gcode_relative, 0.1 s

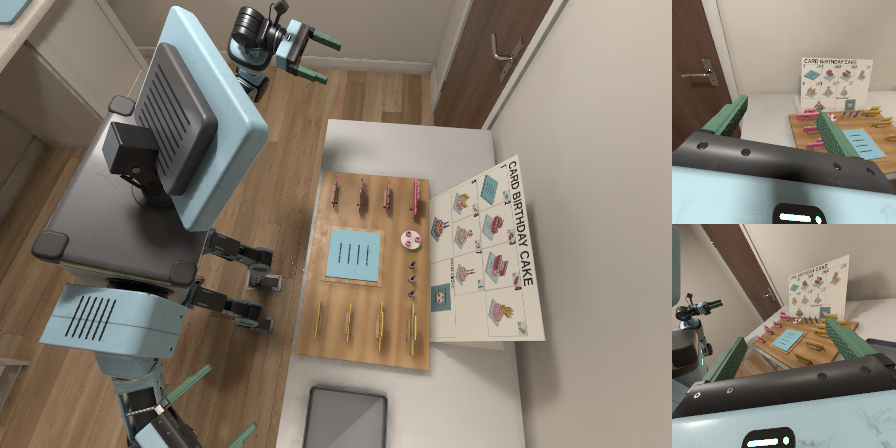R 311 -344 299, 64 77 -7, 74 -64 -22, 110. L 388 409 346, 96 -17 -24, -21 -97 -14, 96. Base. Camera 501 -273 898, -7 41 -91, 99 12 -3

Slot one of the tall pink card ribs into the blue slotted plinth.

T2 G91 G1 X6.0 Y-10.6 Z-9.5 A1.6 B1.4 C-3.4 S91.0
